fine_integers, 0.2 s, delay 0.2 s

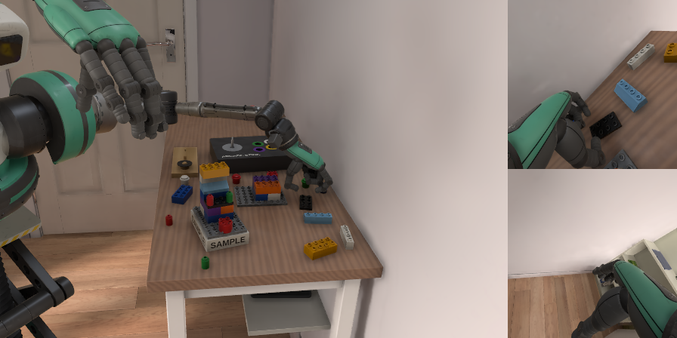R 536 -2 385, 0 0 -100, 100 0 0, 96, tips 15 -12 123, 21 106 124, 4 106 125, -13 107 122, -28 104 102. L 532 574 26, 0 0 -100, -90 -44 0, 24, tips 16 -19 107, 17 -74 108, 6 -44 74, -10 -40 66, -22 -39 60. Base. Camera 905 -316 537, -46 78 -43, 85 53 4
53599,-162,38505,22207,22216,-44,9600,1496,-1204,12306,2111,10564,12424,396,10632,12533,-1254,10668,12163,-2814,10436,10223,53248,57446,2595,-26631,16609,-6,2435,1623,-1949,10660,1666,-7412,10793,610,-4355,7390,-995,-4025,6597,-2158,-3937,5980,0,0,0

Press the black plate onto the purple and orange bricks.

53605,-174,38500,22209,22218,-43,9600,1492,-1200,12307,2112,10562,12425,393,10631,12533,-1256,10666,12164,-2815,10434,10224,53270,57282,493,-26740,16516,-120,2426,1613,-1918,10697,1667,-7428,10798,609,-4349,7326,-999,-4025,6602,-2106,-3941,5915,3,-1,-1
